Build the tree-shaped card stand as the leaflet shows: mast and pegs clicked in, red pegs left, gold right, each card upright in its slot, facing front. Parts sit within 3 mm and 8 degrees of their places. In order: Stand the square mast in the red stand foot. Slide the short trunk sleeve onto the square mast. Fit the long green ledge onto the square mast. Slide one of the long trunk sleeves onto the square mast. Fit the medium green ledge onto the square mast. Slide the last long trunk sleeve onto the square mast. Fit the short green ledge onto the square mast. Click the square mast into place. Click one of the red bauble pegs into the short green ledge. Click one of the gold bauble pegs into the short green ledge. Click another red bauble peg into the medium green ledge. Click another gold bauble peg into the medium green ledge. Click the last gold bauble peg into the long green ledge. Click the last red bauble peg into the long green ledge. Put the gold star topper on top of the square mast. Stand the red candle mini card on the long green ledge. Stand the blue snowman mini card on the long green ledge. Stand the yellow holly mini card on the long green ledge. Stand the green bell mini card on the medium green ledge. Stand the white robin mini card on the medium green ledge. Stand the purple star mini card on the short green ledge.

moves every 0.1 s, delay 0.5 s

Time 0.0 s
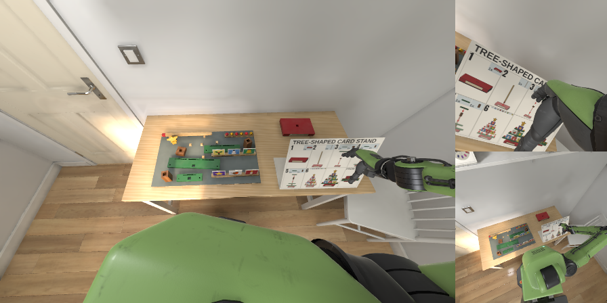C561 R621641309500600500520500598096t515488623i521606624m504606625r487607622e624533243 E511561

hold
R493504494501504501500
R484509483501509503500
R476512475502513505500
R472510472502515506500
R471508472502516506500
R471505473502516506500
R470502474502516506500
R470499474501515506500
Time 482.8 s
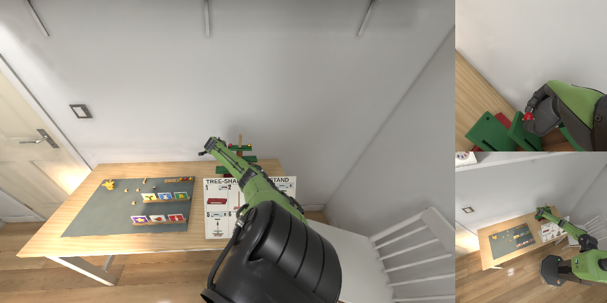C539 R493650426533593516496485599013t515532624i524560625m506559625r490543556e522605334 E440539

hold
R500502500500499499500
R499503500500498499500
R499504499499498499500
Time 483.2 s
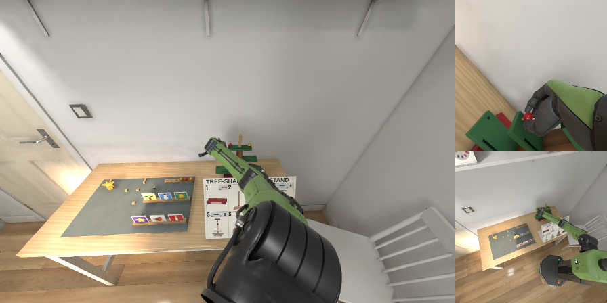C539 R492651426533593517493485599013t515532624i524561625m506559625r490543556e522605334 E440539

R500504499499498498500
Rt503513496
hold
hold
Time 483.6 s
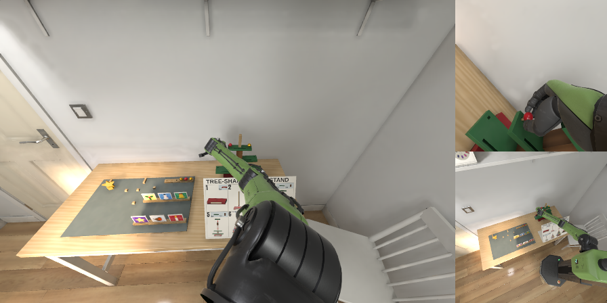C539 R492651426533593517492485598013t515532624i524561625m506559625r490543556e522605334 E440539

R500503501497501499500t503520493i497488495m500492496
R500505501495503499500t504527489i497484494m500489495
R500506500495502499500
R502507498497501499500
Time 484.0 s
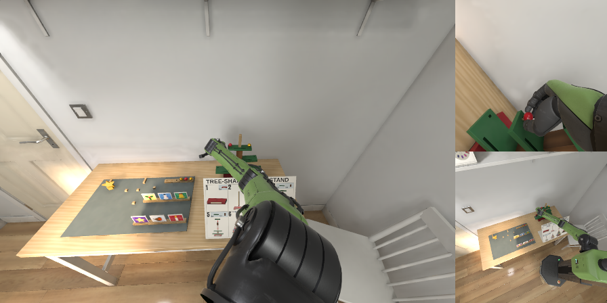C539 R492652426535592517490485598013t516532624i524561625m506559625r490543556e522606334 E440539

R502507498
Rt503526489i497483493m499489495
hold
hold
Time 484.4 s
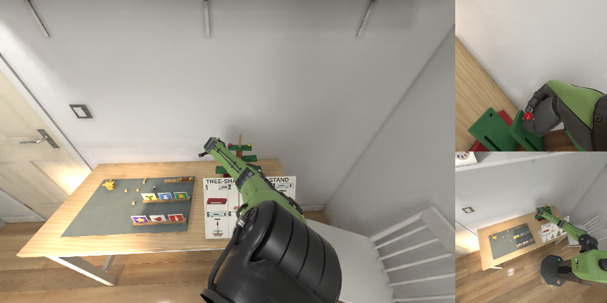C539 R492653426536593512492490599012t516533624i524561625m506558624r490543556e519605335 E440539

R501507499
R500508499498499499500
R501510498
R502512497498500499500
R503510497498501499500
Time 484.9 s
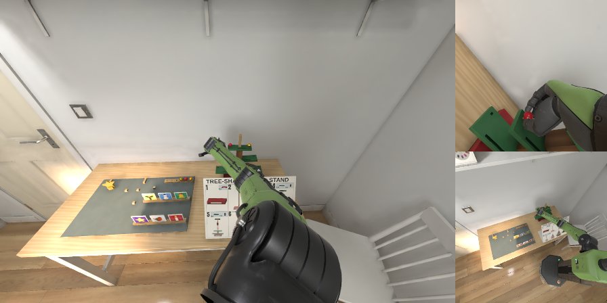C539 R492653426536593512492491599011t516533624i524561625m506558624r490543556e519605335 E440539

R503512496t502525490m500488495
R503513496t502525490i497484495
R502513497498500499500
hold
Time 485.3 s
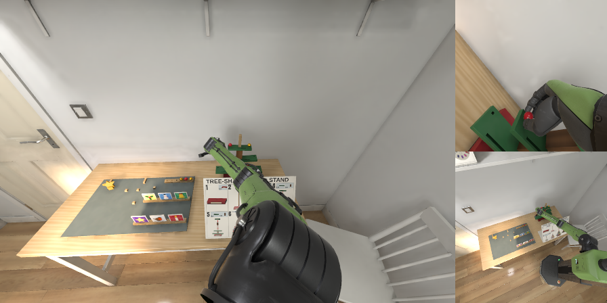C539 R492654426536592511491491599011t516534624i524561625m506559624r490543556e518605335 E440539

R502513497498500499500
hold
hold
R502507499499501500500t501522491i498485495m500488495
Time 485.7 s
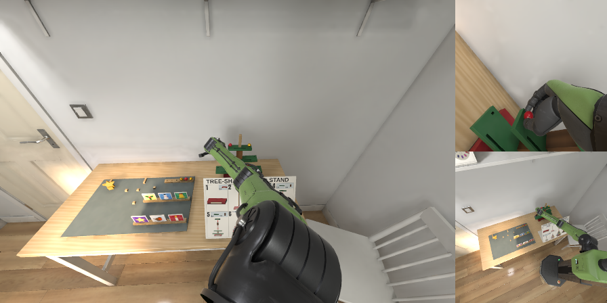C539 R492654427536592512491491599011t516535623i524563625m506560625r490543556e518605335 E440539

R501502500500502501500t501520492i498486495m500489495
R501499501501504502500t501519493i498487496m500490496
R501497500501504503500t501518493i498488496m499491496
R501496500501504502500t501515495i498490497m499493497
R501496500500503502500
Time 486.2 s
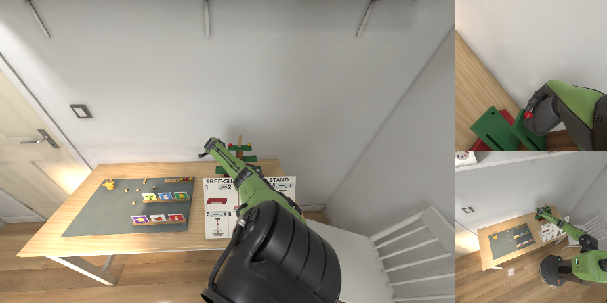C539 R492654427536592512491491599011t516535624i524563626m506560625r490543556e518605335 E440539

R500498500
hold
R500500500500500500500
Rt502517494
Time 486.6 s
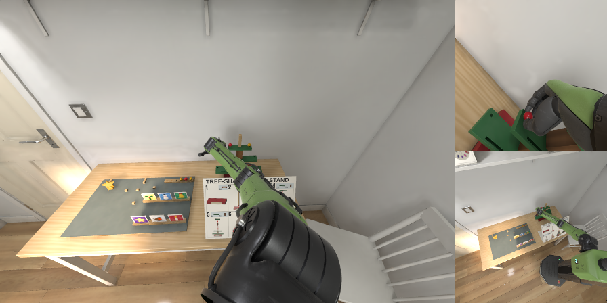C539 R492653426534593511496489599012t516534624i524562626m506559625r490543556e519604335 E440539

hold
hold
hold
hold
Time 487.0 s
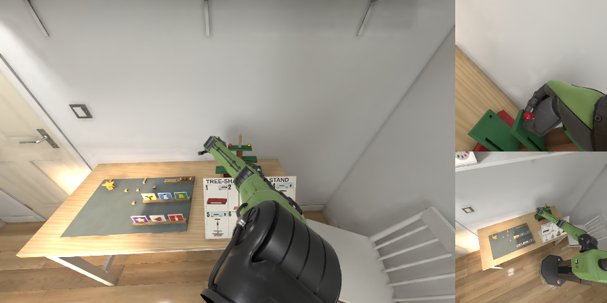C539 R492652426533594511498489599012t516533624i524562626m506559625r490543556e518604335 E440539

R500500499
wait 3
Rt501508498i499495499m500496499
Rt499500500i500499500m500499500
Rt500498500i500501500m500502500
Rt500498500i500503500m500503500
Rt500497500i500504500m500504500
Rt500493500i500507500m500508500r500499502
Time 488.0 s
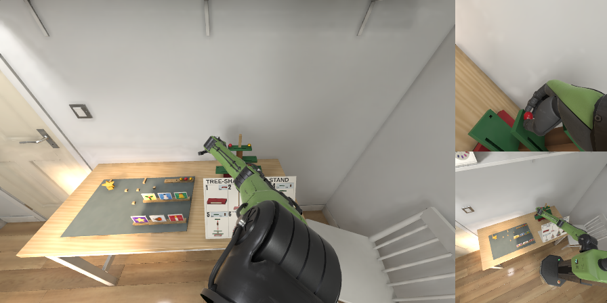C539 R493652426533594511498489599013t516533624i524562626m506560625r490543556e518604335 E440539

Rt500492500i500505500r500499505
Rt500493500i500502499r500499506
Rt500495500r500499506
Rt500496500m501500500r500499505
Rr500499504
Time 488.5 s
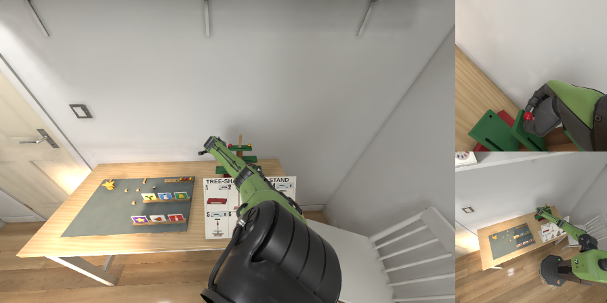C539 R493652426533594511498489599019t515530624i524566626m506563625r490543556e518604335 E440539

hold
Rt501499500
Rt501500500
Rt501501501
